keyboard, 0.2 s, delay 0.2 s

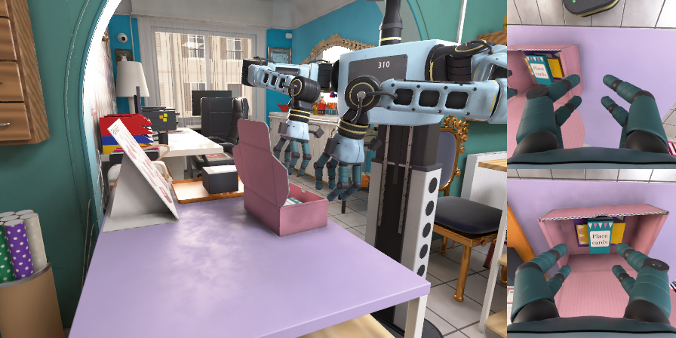R 100 191 816, -19 98 -8, 39 0 -92, 66, tips 19 -41 131, 19 41 131, -19 40 131, -19 -41 131. L 179 201 636, -17 96 20, 36 26 -90, 31, tips 19 23 131, 19 -23 131, -19 -23 132, -19 23 131. Base. Camera 1130, 0 23 97, 100 1 0

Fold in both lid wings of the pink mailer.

R> d2 r1 x1 L> d2 r1 B -25 13 -3.5
